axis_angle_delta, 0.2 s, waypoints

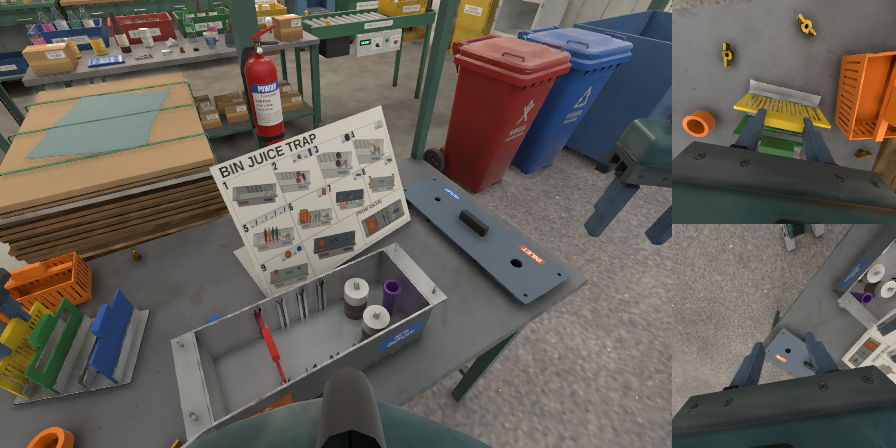R 381 -328 317, 0 0 -100, 17 99 0, 56. L 330 532 102, -1 0 -100, 98 22 -1, 49. Base. Camera 111 3 571, 72 2 -69, 3 -100 0

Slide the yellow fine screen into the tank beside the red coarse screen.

left position: 0.0 -0.1 2.4; gripper: 3.9
base: 0.0 0.0 0.0
